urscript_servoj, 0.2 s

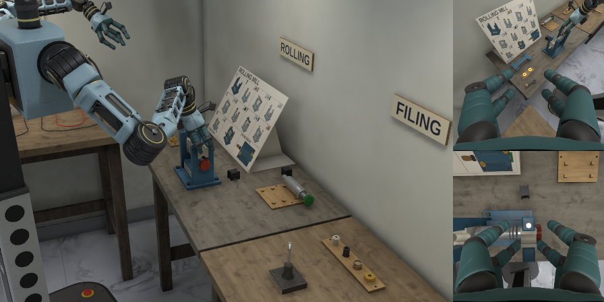R joints 26 45 -38 116 35 -94 148, 478 -239 951, 33 -10 -94, -26 -97 2, 58, tips 19 -37 131, 19 37 131, -19 19 130, -19 -18 130. L joints 52 96 -45 110 -46 61 -143, 462 311 1189, 38 -66 -64, -87 -50 0, 47, tips 19 32 131, 19 -31 131, -19 -31 131, -19 31 131. Torso joints 792. Base. Camera -363 -1548 1681, 52 73 -44, 81 -58 0
servoj([0.4559, 0.7883, -0.6697, 2.0230, 0.6043, -1.6406, 2.5865]) # right
rq_move(124) # right
set_thumb([0.019, -0.037, 0.131]) # right
set_index([0.019, 0.037, 0.131]) # right
set_middle([-0.019, 0.019, 0.130]) # right
set_ring([-0.019, -0.018, 0.130]) # right
servoj([0.9083, 1.6734, -0.7888, 1.9162, -0.8092, 1.0636, -2.4933]) # left
rq_move(148) # left
set_thumb([0.019, 0.032, 0.131]) # left
set_index([0.019, -0.031, 0.131]) # left
set_middle([-0.019, -0.031, 0.131]) # left
set_ring([-0.019, 0.031, 0.131]) # left
set_torso([0.792])
set_base([0.000, 0.000, 0.0000])

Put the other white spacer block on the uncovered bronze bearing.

servoj([0.4184, 0.7906, -0.6783, 2.0018, 0.5781, -1.5802, 2.5872]) # right
rq_move(123) # right
set_middle([-0.019, -0.001, 0.122]) # right
set_ring([-0.019, 0.002, 0.121]) # right
set_index([0.019, -0.032, 0.131]) # left
set_middle([-0.019, -0.032, 0.131]) # left
set_ring([-0.019, 0.032, 0.131]) # left
